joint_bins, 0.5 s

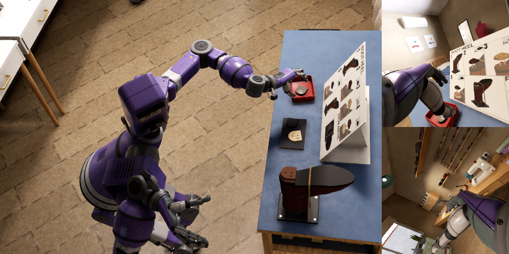R joints 43 86 54 138 46 -102 145, 379 -430 553, 100 0 7, 1 -99 -11, 96, tips 15 -12 123, 21 106 124, 4 106 125, -13 107 122. L joints 111 67 -84 110 17 -80 104, 619 392 168, 49 18 -85, -56 -69 -47, 63, tips 15 -7 124, 24 -86 126, 6 -86 125, -10 -40 66. Torso joints 342. Base. Camera 627 -1033 1711, -22 60 -77, 98 13 -17

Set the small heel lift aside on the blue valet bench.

129 129 128 127 129 128 128 255 128 128 128 128 128 128 128 128 128 128 128 128 155 107 129 159 149 113 103 167 128 128 128 128 128 128 128 128 128 128 128 128 127 128 128 128
